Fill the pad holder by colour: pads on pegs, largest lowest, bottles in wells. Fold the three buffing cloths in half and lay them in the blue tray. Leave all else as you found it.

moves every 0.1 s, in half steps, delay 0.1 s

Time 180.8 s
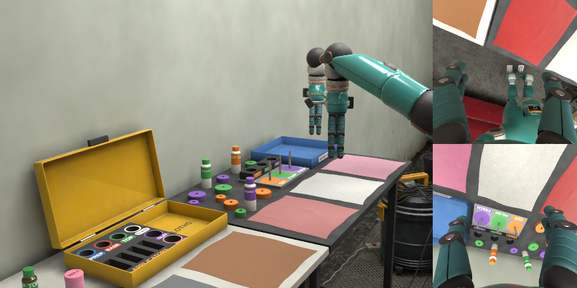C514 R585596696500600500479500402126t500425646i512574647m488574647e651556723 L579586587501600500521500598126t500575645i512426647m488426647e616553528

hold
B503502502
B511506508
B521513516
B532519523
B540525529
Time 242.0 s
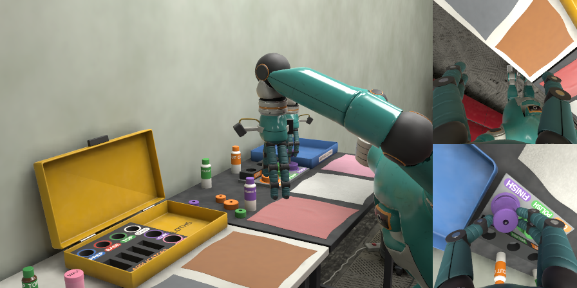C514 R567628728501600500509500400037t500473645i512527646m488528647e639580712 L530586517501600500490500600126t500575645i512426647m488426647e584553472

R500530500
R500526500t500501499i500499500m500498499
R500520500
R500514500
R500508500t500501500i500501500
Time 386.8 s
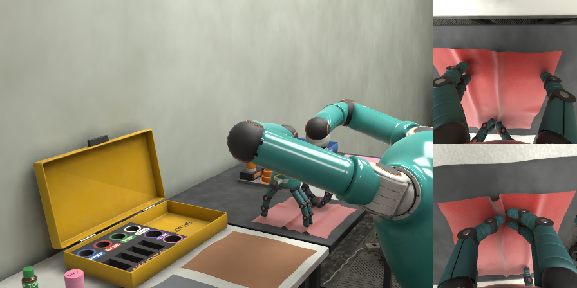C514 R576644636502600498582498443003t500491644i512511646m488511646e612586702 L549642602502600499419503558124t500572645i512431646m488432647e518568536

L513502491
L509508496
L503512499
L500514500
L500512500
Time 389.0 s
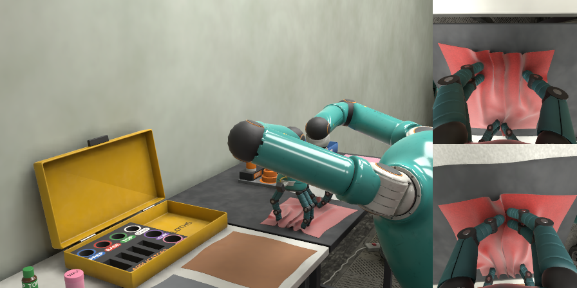C514 R576644636502600499582498442003t500491644i512511646m488511646e612586702 L552643600501600499419502558065t500539647i512457649m488456649e518569536

Lt500508499i500495499m500496499
Lt500517500i500488500m500488500
Lt500519500i500486500m500486500
Lt500517499i500485499m500485499
Lt500510499i500486499m500486499
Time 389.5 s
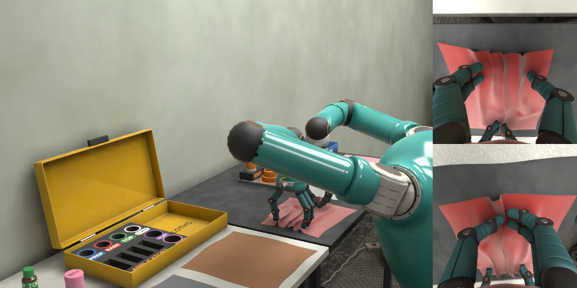C514 R576644636502600498582498443003t500491644i512511646m488511646e612586702 L551644601502600499419502558082t500551646i512453647m488453647e517569536

Lt500506499i500489498m500488498
hold
Lt500504499i500498499m500497499
Li500504501m500503501
Lt500502500i500505501m500505501
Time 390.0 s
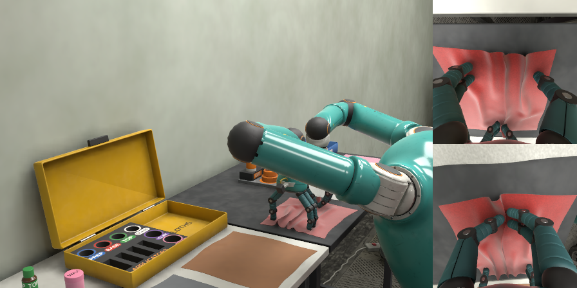C514 R576644636502600499582498443003t500491644i512511646m488511646e612586702 L552644600501600499419502558104t500559645i512438646m488438646e517569536

Lt500496501i500505501
Lt500488502i500508502m500508502
Lt500481502i500513502m500513502
Lt500477500i500516501m500516501
Lt500481500m500513501
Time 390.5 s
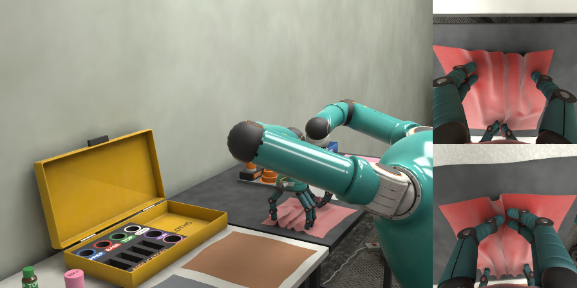C514 R576644636502600498582498442003t500491644i512511646m488511646e612586702 L552644601501600499419501558089t500552646i512446647m488446647e517569536

Lt500489499i500508500m500508500
Lt500496500m500504500
Lt500499500i500501500
Lt500499500i500502500
L497508501t500502500i500499500m500501500
L495506502t500504500i500500499m500502499
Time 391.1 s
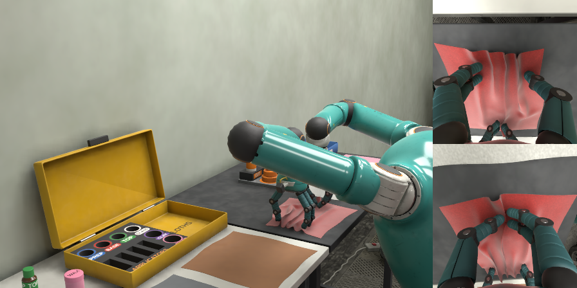C514 R576644636502600499582498442003t500491644i512511646m488511646e612586702 L552644600502600499419502558072t500543646i512454647m488452647e517569536

L494506504t500513500i500492500m500494500
L492506503t500517500i500495500m500497500
L492506503t500516500i500492500m500493500
L492506503t500514499i500496500m500496500
L492506503t500513498i500488499m500488499
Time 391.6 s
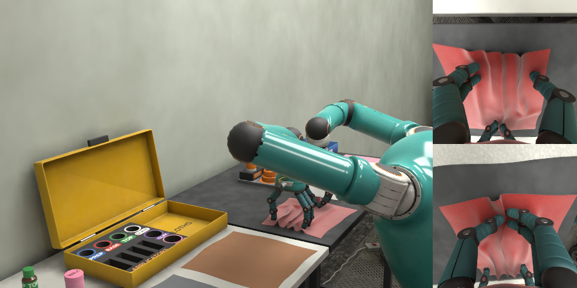C514 R576644636502600498582498442003t500491644i512511646m488511646e612586702 L551644601502600499419502558088t500554646i512449647m488449647e517569536

L495506502t500514498i500489499m500489499
L495506502t500510498i500486498m500486498e502494501
L494504504t500511498i500489499m500488499e502494501
L494502504t500510497i500491499m500488498
L494502504t500513497i500492500m500491500
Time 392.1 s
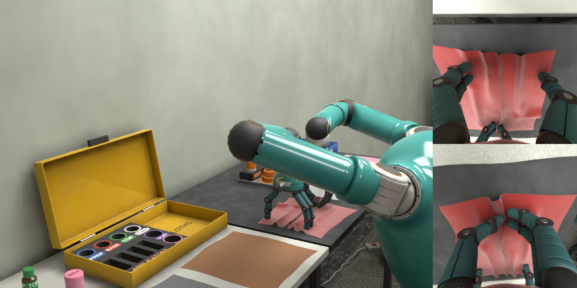C514 R576644636502600499582498443003t500491644i512511646m488511646e612586702 L549644602502600499419502558119t500569644i512433646m488433646e518569536

Lt500507500i500495501m500496501
Lt500500502i500498501
Lt500495503
Lt500495503m500502501
Lt500495503
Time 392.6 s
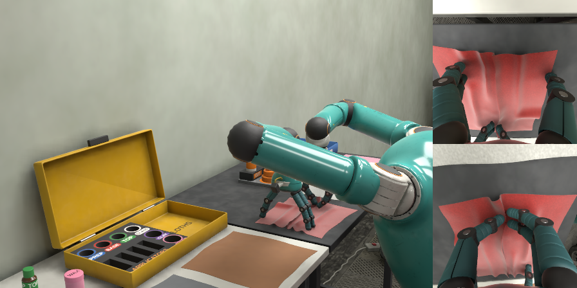C514 R576644636502600498582498443003t500491644i512511646m488511646e612586702 L548644602502600499419502558126t500579643i512426646m488425646e517569537

L500498500
L500492500t500493502i500502500m500503500
L500486500t500487501i500511500m500510500
L499484502t500488500i500512500m500511500
L499484502t500491499i500512500m500511500
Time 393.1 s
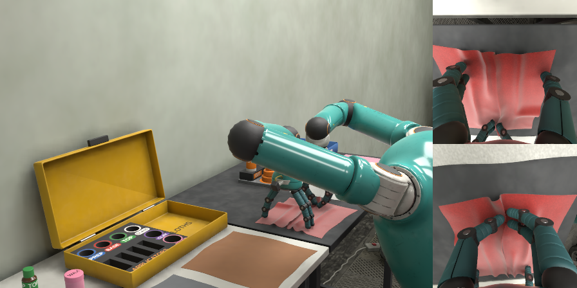C514 R576644636502600498582498443003t500491644i512511646m488511646e612586702 L549642602502600499419502558123t500570647i512430647m488430647e518568536

L500486500t500493499i500511500m500511500
L501490498t500494500i500512500m500511500
L501496498t500494500i500512500m500511500
Lt500494500i500512500m500511500
L503500499t500493500i500512500m500511500
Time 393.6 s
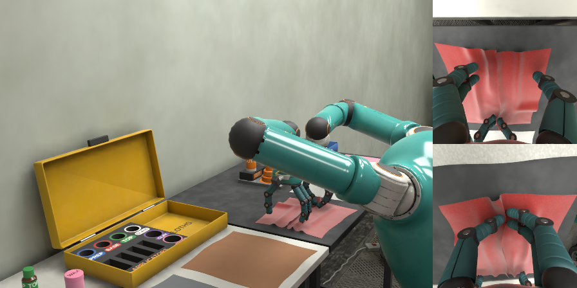C514 R576644636502600498582498443003t500491644i512511646m488511646e612586702 L549639602502600499419502558092t500557646i512449647m488448647e518567536

Lt500492500i500512500m500511500
L503500499t500491500i500512500m500511500
Lt500491500i500512500m500512500
Lt500491500i500512500m500512500
L501500498t500491500i500512500m500513500
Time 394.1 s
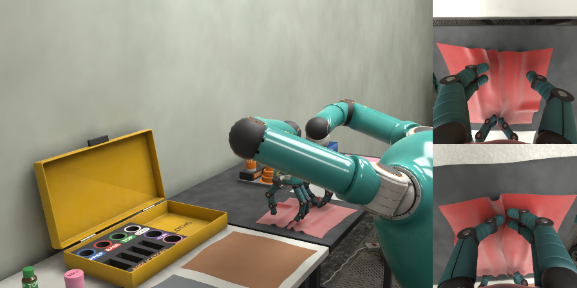C514 R576644636502600498582498443003t500491644i512511646m488511646e612586702 L549639602502600499419502558063t500545646i512467647m488465647e518567536

L503500499t500489500i500511500m500513500
L503500499t500488500i500506500m500506500
Lt500487500i500504500m500506500
L501500498t500487500
L503500499t500493498i500507498m500508498
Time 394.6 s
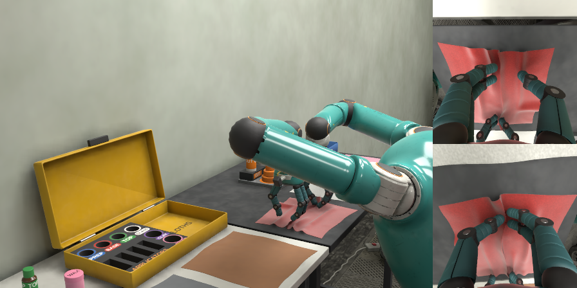C514 R576644636502600498582498443003t500491644i512511646m488511646e612586702 L550639602502600499419502558032t500529646i512480647m488479647e518567536

L503500499t500499500i500501500m500501500
Lt500498500m500499500
L501502498
Lt500497500
L503500499
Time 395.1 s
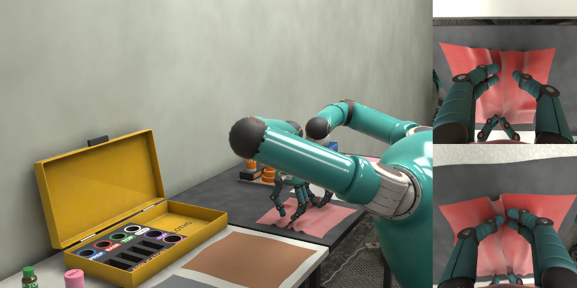C514 R576644636502600498582498443003t500491644i512511646m488511646e612586702 L551639601502600499419502558022t500521646i512482647m488482647e518567535

L503500499
hold
L501500498
hold
L503500499
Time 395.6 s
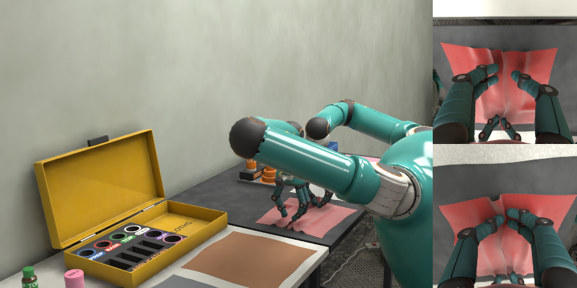C514 R576644636502600498582498443003t500491644i512511646m488511646e612586702 L551639601502600499419502558021t500520646i512482647m488481647e518567535

hold
hold
L503500499
hold
hold
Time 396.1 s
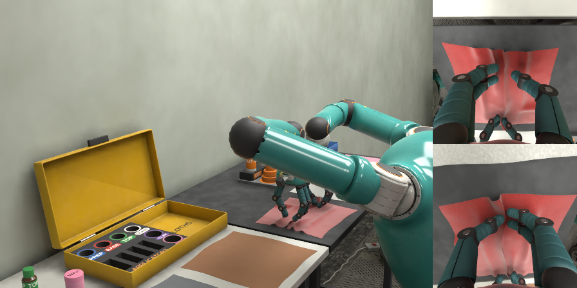C514 R576644636502600498582498443003t500491644i512511646m488511646e612586702 L552639600502600499419502558021t500520646i512482647m488481647e518566535

L501500498
hold
L503500499
hold
L503500499
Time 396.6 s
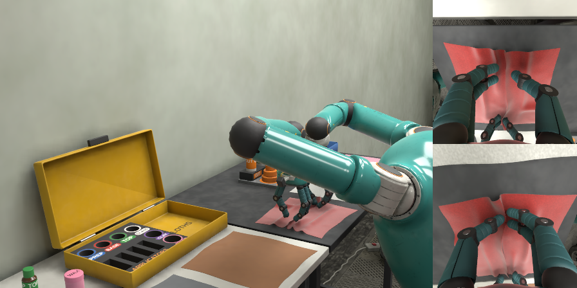C514 R576644636502600498582498443003t500491644i512511646m488511646e612586702 L552639600502600499419502558021t500520646i512482647m488481647e519566535

L501506498
L500512500
L500516500
L500516500
L499514502
